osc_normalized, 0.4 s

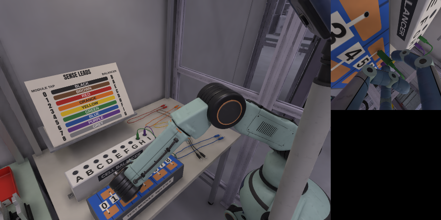R 384 376 120, 52 -58 -63, 45 -44 78, 29, tips 0 29 102, 17 9 146, -17 10 146. Base. Camera -48 664 742, 60 -59 -54, -68 -73 3

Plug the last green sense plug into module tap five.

[0.000, 0.000, 0.043, 0.000, 0.000, 0.000, 0.59, 0.000, 0.000, 0.000, 0.000, 0.000, 0.000, 0.000, 0.000, 0.000, 0.000, 0.000, 0.000]
